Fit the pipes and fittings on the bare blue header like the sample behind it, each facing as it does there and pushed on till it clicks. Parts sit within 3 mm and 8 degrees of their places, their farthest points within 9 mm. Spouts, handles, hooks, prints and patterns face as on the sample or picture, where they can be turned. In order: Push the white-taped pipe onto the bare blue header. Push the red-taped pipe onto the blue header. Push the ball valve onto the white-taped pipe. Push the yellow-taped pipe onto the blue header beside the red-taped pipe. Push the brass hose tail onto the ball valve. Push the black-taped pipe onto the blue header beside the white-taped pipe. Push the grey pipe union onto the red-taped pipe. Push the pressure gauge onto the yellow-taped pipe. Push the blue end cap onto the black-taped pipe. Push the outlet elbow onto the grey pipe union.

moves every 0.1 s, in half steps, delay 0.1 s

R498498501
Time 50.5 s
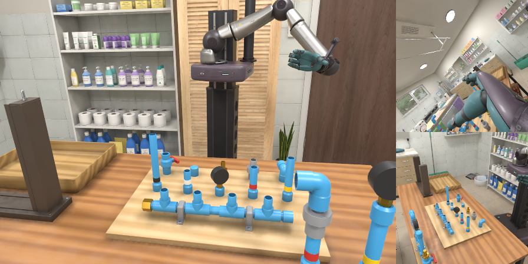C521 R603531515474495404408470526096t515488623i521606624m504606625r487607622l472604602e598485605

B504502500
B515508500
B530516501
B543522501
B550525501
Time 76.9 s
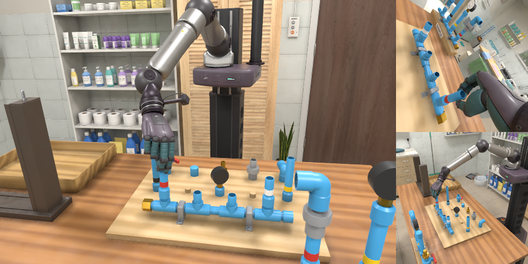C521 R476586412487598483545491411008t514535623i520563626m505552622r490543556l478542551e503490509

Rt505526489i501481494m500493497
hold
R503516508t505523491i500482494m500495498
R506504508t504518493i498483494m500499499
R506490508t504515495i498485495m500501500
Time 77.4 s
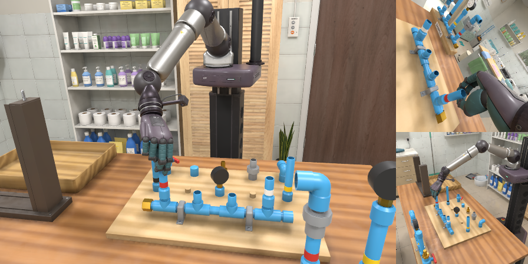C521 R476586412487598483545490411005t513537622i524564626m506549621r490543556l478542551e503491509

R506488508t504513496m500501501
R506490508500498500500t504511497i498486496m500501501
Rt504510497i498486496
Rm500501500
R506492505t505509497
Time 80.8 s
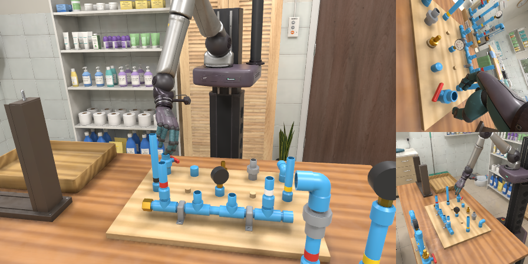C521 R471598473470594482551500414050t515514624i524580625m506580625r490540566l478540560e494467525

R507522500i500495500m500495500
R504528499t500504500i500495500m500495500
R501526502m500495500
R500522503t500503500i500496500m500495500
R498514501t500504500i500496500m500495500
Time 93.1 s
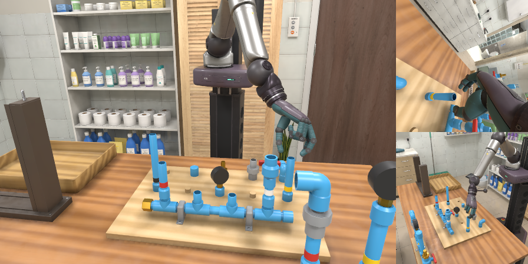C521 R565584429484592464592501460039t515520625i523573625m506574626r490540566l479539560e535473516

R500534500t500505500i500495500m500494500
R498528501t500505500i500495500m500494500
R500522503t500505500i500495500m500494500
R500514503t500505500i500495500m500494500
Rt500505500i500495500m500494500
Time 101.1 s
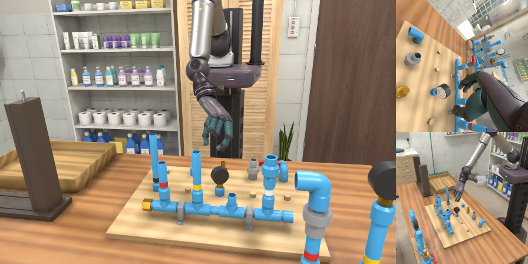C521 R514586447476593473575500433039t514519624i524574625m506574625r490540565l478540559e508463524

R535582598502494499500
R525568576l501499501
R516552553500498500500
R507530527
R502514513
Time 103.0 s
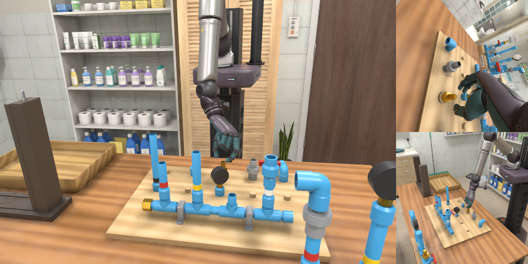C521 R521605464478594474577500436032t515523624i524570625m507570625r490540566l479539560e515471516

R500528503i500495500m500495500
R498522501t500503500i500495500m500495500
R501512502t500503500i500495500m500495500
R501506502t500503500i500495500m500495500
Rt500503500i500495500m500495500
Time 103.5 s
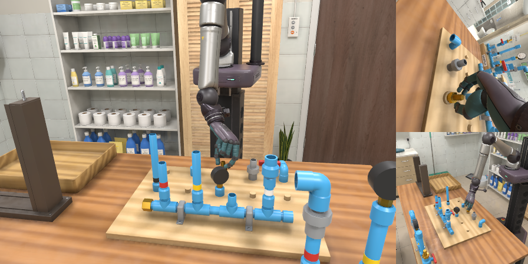C521 R521610464478594474577500436021t515526624i524562625m506562625r490540566l479539560e515475514

Rt500503500i500495500m500495500
Rt500503500i500495500m500495500
Rt500504500i500495500m500495500
Rt500498500i500495500m500495500
Rt500501500i499499500m500499500
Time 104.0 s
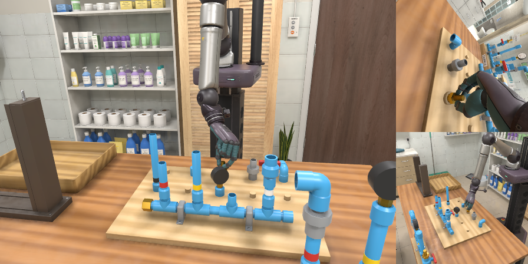C521 R521610464478594474577500436010t515530624i524555626m506555626r490540566l479539560e515475514

Rt501507499i499498499m500498499r500500499l500500499
Rt501513497i499497498m499497498r500500497l500500497
Rt501514496i499495498m499495497l501500497
Ri499494498r500500497
Rt501512497i498492497m500494497r500500497l501501497
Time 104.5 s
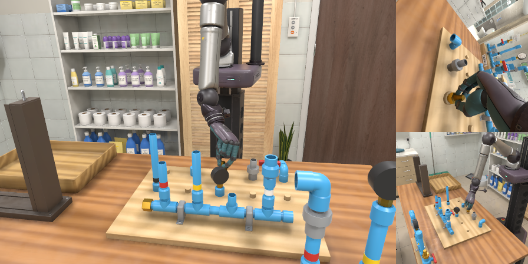C521 R521610464478594474577500436007t515532624i524555626m506554625r490540563l479539557e515475514

Ri498491497
Rr500500497l500500498
Rr500500497l500500498
hold
R498496501
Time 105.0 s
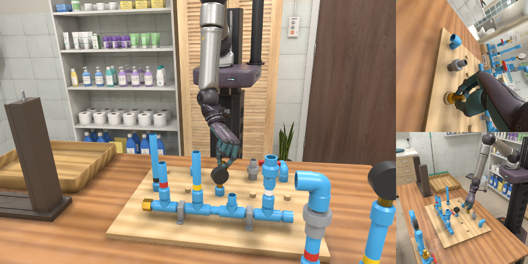C521 R521610464478594474577500436007t515531624i524554626m506553625r491540559l479540553e515475514

R498480501t501513496i498493497r499501498l500501498
R498458501
R503422490500498500500
R510398476
R518388450500496500500r500502499l500501499
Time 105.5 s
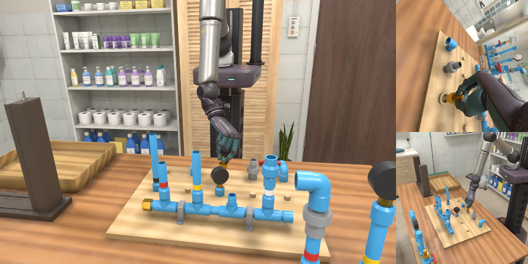C521 R522600462478594474577500436007t515532624i524555625m506553625r490541557l479541551e514467520

R528392429502496499500e469450547
R531402409500494497500e475472530
R533410398499494498500e508486511
R536418393499494498500
R540422390500494500500
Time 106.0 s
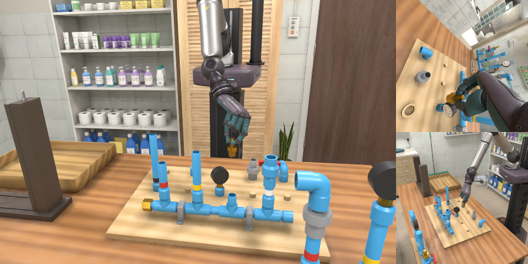C521 R528580443480594473580500440007t515532624i524555625m506553625r490543556l478542551e513460525

R544428390500492500500
R543430388500492500500
R543434388499494498500
R542434387499494498500
R541438389499494498500
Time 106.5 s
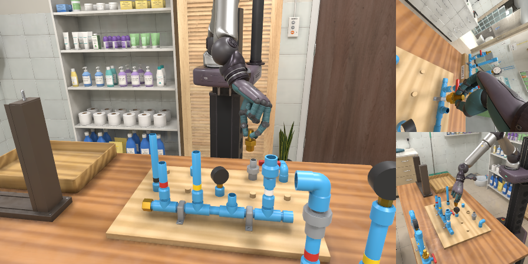C521 R538565419482594472583500444007t515532624i524555625m506553625r490543556l478542551e530467519

R540444395499494498500
R533462415499494498500
R524480441
R512492469
hold
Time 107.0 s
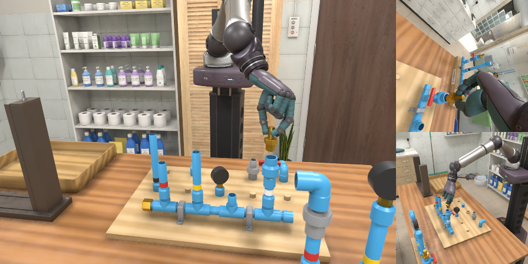C521 R544559401483595472585499447007t515532624i524555625m506553625r490543556l478542551e535481511

hold
hold
hold
R497506500504500499500
R497516500509500499500
R496526501
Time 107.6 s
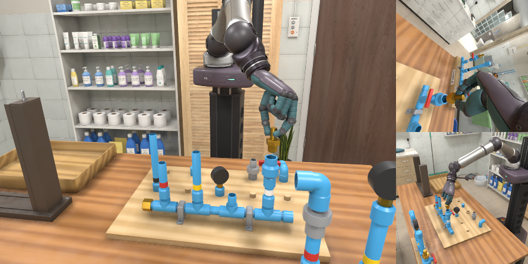C521 R544560400483595474585500447007t515532624i524555625m506553625r490543556l478542551e535483510

R497526502
R498518504
hold
hold
Rt500513496i498492497m500495498
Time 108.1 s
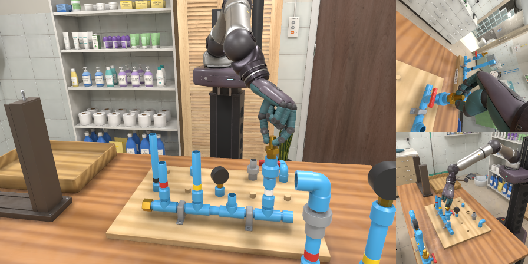C521 R544564400484596475585501447007t515532624i524555625m506553625r490543556l478542551e534485509

hold
hold
hold
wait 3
R498506504t502517495i498490497m499493497
R498516504t502518494i498490496m499492496
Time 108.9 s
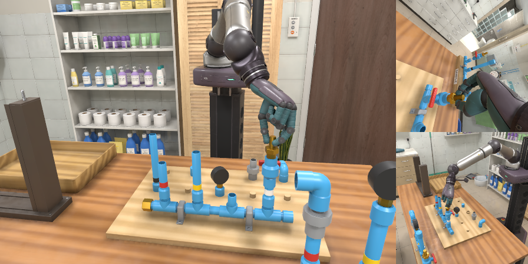C521 R544564400484596475585501447007t515532624i524555625m507554625r490543556l478542551e534486509

R498524504
R498528504i497489496
R498530504e490516493
R499534506
R498534504
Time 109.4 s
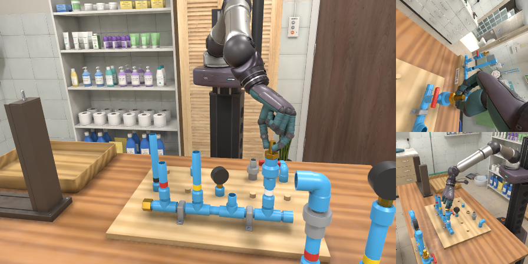C521 R544567400484595474585500447006t514532624i524553626m506553625r490543556l478542551e533487508

hold
hold
hold
R493508505t503518494i498494497
R495490506t503517495
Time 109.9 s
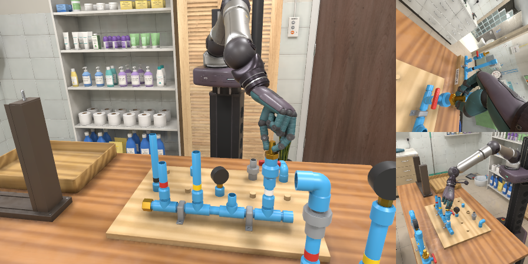C521 R545568400485595474585499447006t514530624i524552625m506551624r490543556l478542551e533488508

R496488505m500495498
R496488505t502515496i498494498
hold
Rt501514496
R498492504500500500500t501513496i498492497
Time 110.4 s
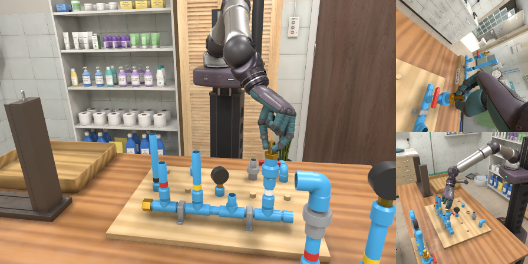C521 R544567400484596475585500447007t515531624i524554626m507553625r490543556l478542551e533487508

Rm499493496
hold
R498496504
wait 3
Rt500510497i498493497
Rt500504499i499497499m500497499
R500494503t500499500i500501500m500501500
Rt500497500i500503500m500503500
Rt500496500i500505500m500505500
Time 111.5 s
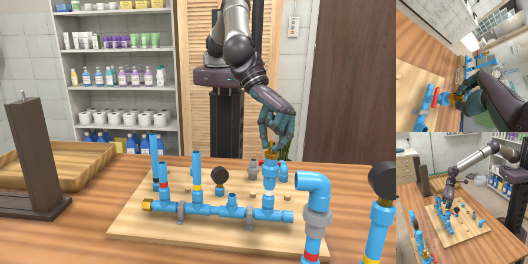C521 R544567400484596475585500447011t514530624i524556626m506555626r490543556l478542551e533487508

Rt501487500i500517499m500519499r500500503l500499503
Rt501487500i499520499m500521500r500499504
Rt501492500i499515500m500515500r500498507l501498506
Rt500498500i500506500l500499503
Rr500501503
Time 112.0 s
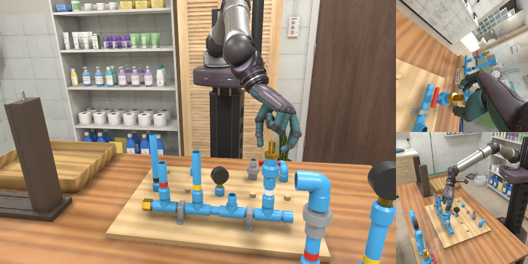C521 R544567400484596476585501447044t515517624i524576625m506576625r490541563l478539556e533487508

R500496503r500500502l500500502
R500486503r500500502
R498470504
R483446514500502500500r500499501l501500502
R461428525498506501500r500499501
R433434543498512501500
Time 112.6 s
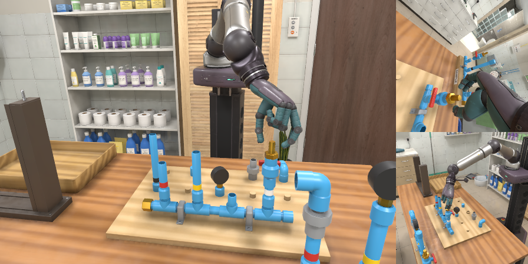C521 R543561401484596476584501446043t515517624i524576625m506576625r490540565l479539559e533482510

R406454558497518502500
R388482568497520502500
R382498569497522502500e460436541
R381512571498522504500e454448535
R381518571498522504500
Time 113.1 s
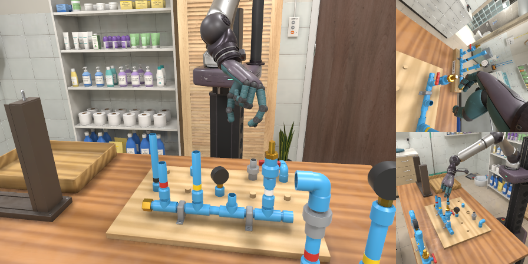C521 R522554413479595476577500436043t515517624i524576625m506576625r490540566l479539559e526466520

R384522571498520504500
R384522571498520504500
R384524571498522504500
R381524571497522502500
R382528569498522501500e440486523
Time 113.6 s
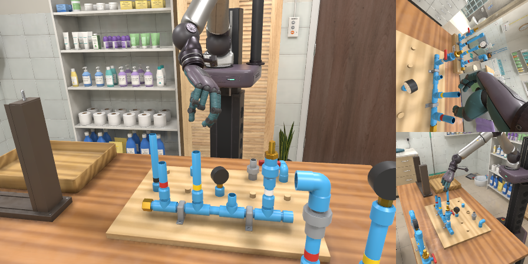C521 R497559428473594478566501424043t515517624i524576625m506576625r490540566l479539559e516459526

R382528569497520502500
R387532569498520504500
R392532565498520504500
R412532553498516501500
R436530538498512501500
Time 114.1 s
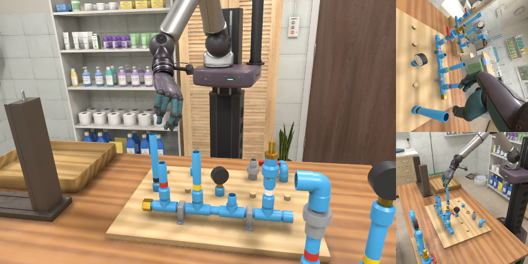C521 R473566442468593480553501415043t515517624i524576625m506576625r490540566l479539559e504458530

R465522523
hold
hold
hold
R502512503t500504500i500497500m500496500
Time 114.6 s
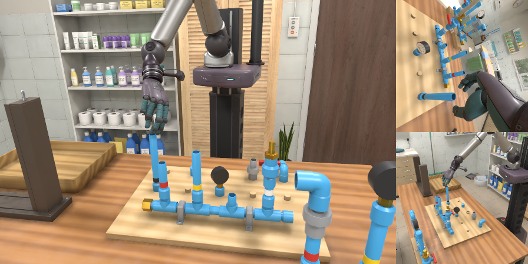C521 R467570445467592481550500414043t515517624i524576625m506576625r490540566l479539559e500459531

R502526503t500505500i500495500m500495500
R502536503t500505500m500495500
R500536503t500505500i500495500m500495500
R501528502t500504500i500495500m500495500
R500522503t500504500i500495500m500495500
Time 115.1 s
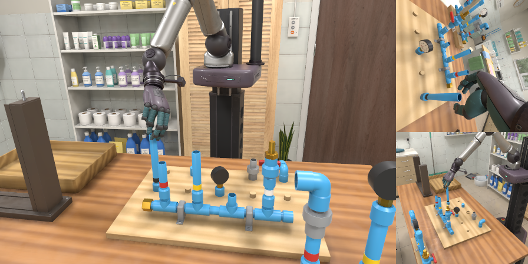C521 R467576445467592481550500414029t515524625i524569625m506568625r490540566l479539559e498462529

R500512503t500505500i500495500m500495500
R500506503t500505500i500495500m500495500
Rt500505500i500495500m500495500
Rt500505500i500495500m500495500
Rt500500499i499500500m500495500
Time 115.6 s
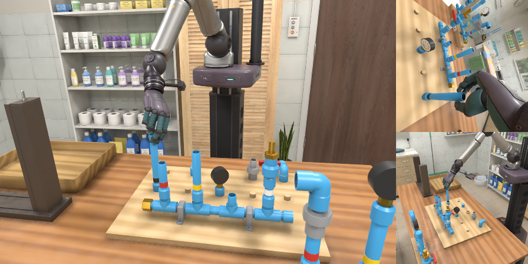C521 R467578445467592481550500413017t515530625i524562626m506561626r490540566l479539559e497463528

Rt500503499i499499499m500499499
Rt501508498i499497499m500498498r500500499l500500499
Rt501512497i499495499m500497498r500500497l500500497
hold
R501496502r500500497l501500497
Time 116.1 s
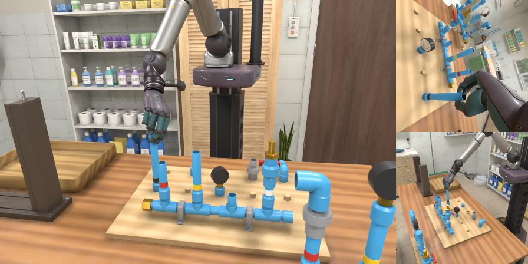C521 R467578445467592481550500414015t515531624i524563626m506560625r490540563l479539557e497463528

R501482502t500509498i499494498m500496498r500500497l501501498
R504462502l501501498
R520434500500496500500r500500497l500500498
R543418499502492499500
R577422494502488499500i500495499r500501497l500500498e551458527
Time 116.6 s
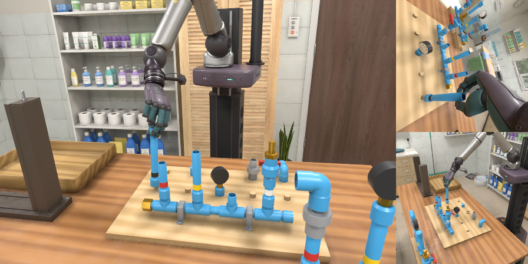C521 R470569445467592480552500415015t515531624i523562625m506560625r490540560l479540554e502458531

R600438492502484496500e551464523
R615456482500480497500
R617464471502478496500r499501498l500501499
R612468454500478497500
R603468438502480496500
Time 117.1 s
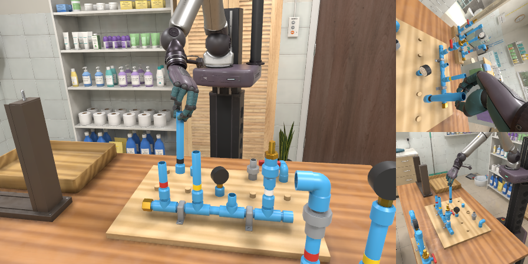C521 R493559440472593477563500423015t515531624i524562626m506560625r490541557l479541552e513453533

R595470423500482497500r500502499l500501499
R586474411500482497500
R578476403500484497500
R573478399500484497500
R568480400500484497500t502510497
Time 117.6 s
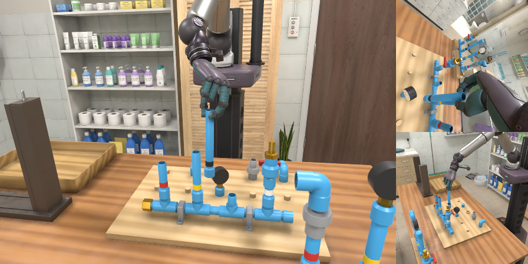C521 R512554420477594475573500431015t514531624i524562626m506560625r490543556l478542551e523461524

R566486406500486497500t502511497i499494498m499495499
R551498427499488498500t502513496m499495498e509566451
R534506451i498493497m500494498e502552464
R515508477m500495498
R504502492t502510497i498493498m500496498
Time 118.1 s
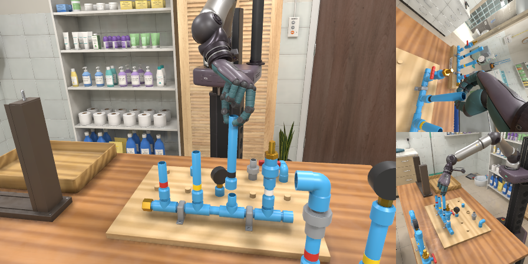C521 R522553406480595474578499437014t515532624i524562625m506559625r490543556l478542551e526472515

Rt501508498i499494499m500497499
hold
hold
hold
hold
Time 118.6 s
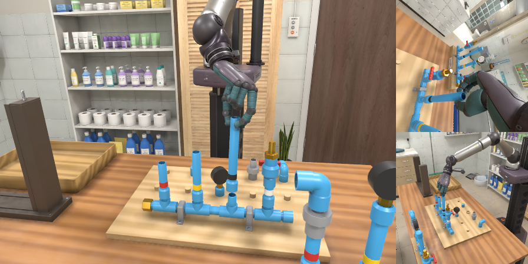C521 R522554405480594474578499437014t515531624i524563626m506560625r490543556l478542551e526473515

hold
R497498502
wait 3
R495508503500500497500
R492518503499500496500
R490526503
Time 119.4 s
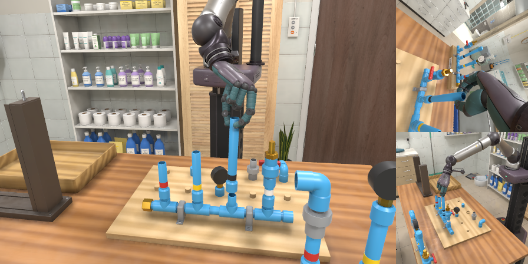C521 R521555405481595474578498437014t515531624i524563626m506560625r490543556l478542551e525474514

R494528502
R500518503
hold
Rt501510498i499493498
R498508504t502511497m500496498
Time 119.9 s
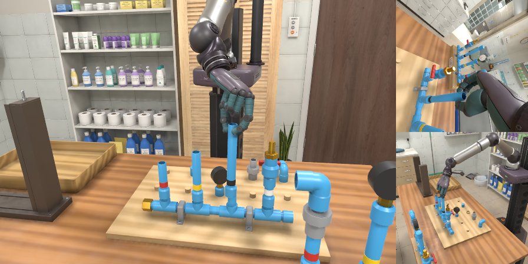C521 R521558405482595473578497437014t514531624i524562626m506559625r490543556l478542551e524475513

Rt502512496i499492497m500495498
R498506504
R498494504m500496499
R498482504
R500474503
R500470503t502508498i499495498m500498499
R501478504
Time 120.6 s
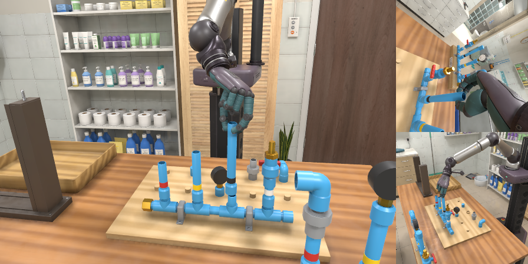C521 R521556405482595474578497437014t515531624i525562625m506559625r490543556l478542551e524474514

hold
Ri498494499
hold
hold
R500502503496500501500
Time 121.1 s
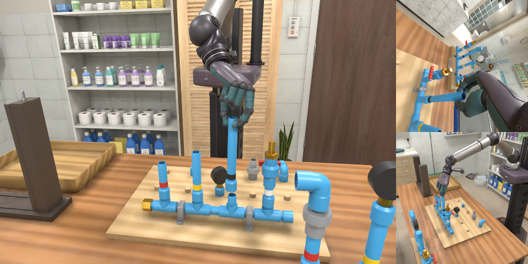C521 R521554405482595474578497437014t515531624i524563626m506559625r490543556l478542551e525474514

R501510504494500502500
R499514506494500502500
R499516506
R498518504
R500520503
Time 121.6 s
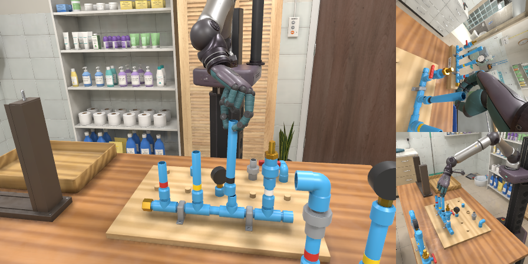C521 R521556405481594471578496437014t515531624i524563626m506559625r490543556l478542551e524474514

R500516503
hold
R498508504t501509498i499493498m500497499
Rt501511498i499492498m500496499
Rt501512497i499491497m500496498
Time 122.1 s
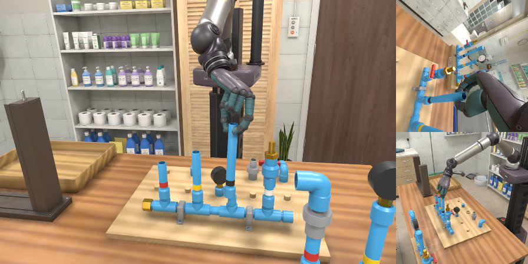C521 R521558405481594470578496437014t515531624i524562626m506559625r490543556l478542551e524474514

R498506504t502512497i499492497
R498496504
R499484506
R499474506
R498470504t502510497i498493498m500497499
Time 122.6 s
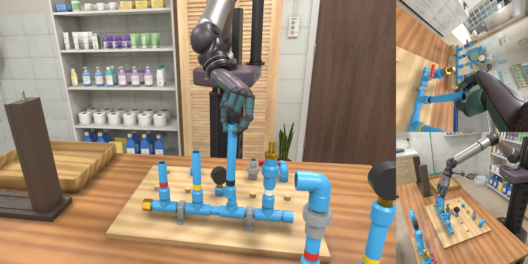C521 R521557405481594471578496437014t514531624i524562625m506559625r490543556l478542551e524474514

R500478503t502508498i499494498m500498499
R500488503
hold
hold
hold
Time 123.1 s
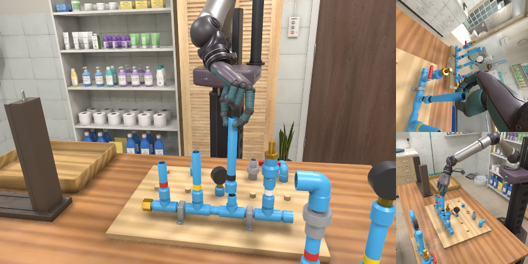C521 R521554405481594471578496437014t515531624i525562625m506559625r490543556l478542551e525473515

R498502504503500498500
R498508504507500495500
R498514504
R500516503
R500520503e490512493
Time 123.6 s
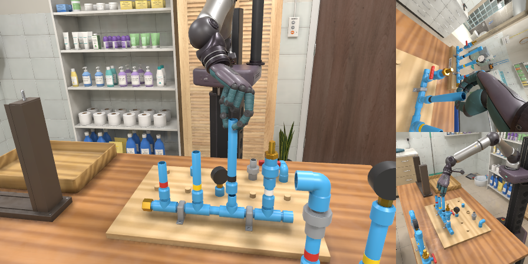C521 R521556405483595473578497437014t515531624i525562625m506559625r490543556l478542551e525474514

R500520503
R498514504
hold
hold
hold
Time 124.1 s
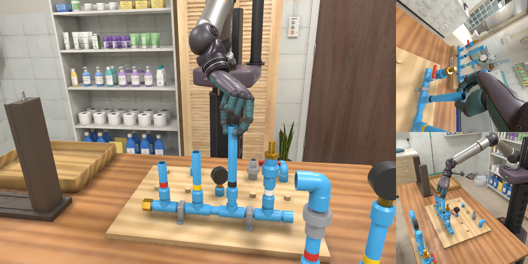C521 R521559405483595474578497437014t515531624i525562625m506559625r490543556l478542551e523475513

R500508503t502511497i498493498m499497499
R500520503t503518495i497489497m499493498r500500501l500500501
R500530503t503522493i497487496m499492497
R497530502t503522492i498486495m500492497
R497530502i498485495m500492497r500500499l501500499
R498534504t504523491i497484494m500491496
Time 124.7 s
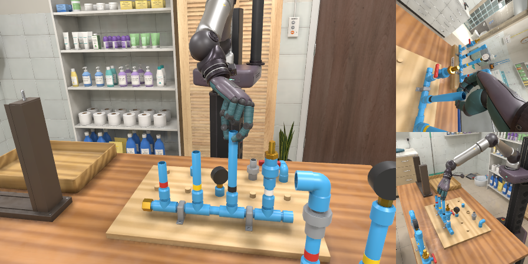C521 R521563405483595473578496437012t515533624i524562625m506558625r490543557l478542552e523477512

R498534504t505526490i497483494m500490496
Rt504530487i497484494m500487493
Rt505531486i497483494m500486493
R497532507
Rt505530487
